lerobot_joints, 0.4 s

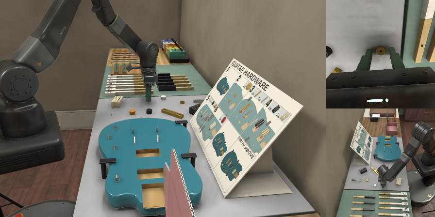R joints -20 51 82 0 47 37, 585 121 821, 0 0 -100, 29 96 0, 40. Torso joints 435. Camera 149 -920 1303, 40 81 -43, 90 -44 2
{"j1.pos": -20.0, "j2.pos": 50.9, "j3.pos": 81.8, "j4.pos": -0.3, "j5.pos": 47.4, "j6.pos": 37.2, "grip.pos": 36, "t1.pos": 435.2}

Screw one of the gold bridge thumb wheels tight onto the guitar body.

{"j1.pos": -20.0, "j2.pos": 51.6, "j3.pos": 81.6, "j4.pos": -0.3, "j5.pos": 46.8, "j6.pos": 37.2, "grip.pos": 4, "t1.pos": 435.2}
